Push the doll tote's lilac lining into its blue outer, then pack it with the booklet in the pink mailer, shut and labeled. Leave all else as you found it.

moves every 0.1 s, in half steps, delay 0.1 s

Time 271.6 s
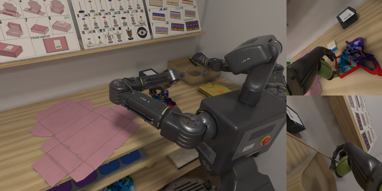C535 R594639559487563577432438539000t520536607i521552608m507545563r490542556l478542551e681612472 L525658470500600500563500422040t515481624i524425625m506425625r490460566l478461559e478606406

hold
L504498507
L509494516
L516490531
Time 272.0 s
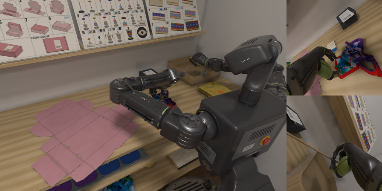C535 R594639559487563577432438539000t520536607i521552608m507545563r490542556l478542551e681612472 L525658472500600500563500422040t515481624i524425625m506425625r490460566l478461559e478606407

L519486544
L521486550
L521486547
L517488536e525492523
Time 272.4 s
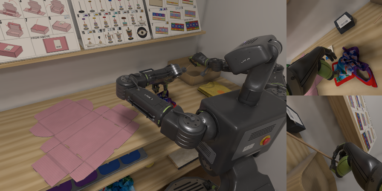C535 R594639559487563577432438540000t520536607i521552608m507545563r490542556l478542551e681612472 L530656482500600499563500422040t515481624i524425625m506425625r490460566l478461559e484605414

L511492522e519492516
L503494510
L501496502502500499500
hold
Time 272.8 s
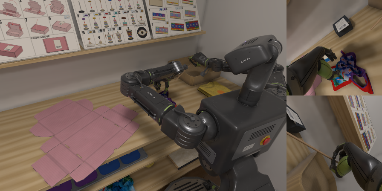C535 R594639559487563577432438539000t520536607i521552608m507545563r490542556l478542551e681612472 L532655487500600500563500422040t515481624i524425625m506425625r490460566l478461559e488604417

hold
hold
hold
R497494487
R492490475502502496500
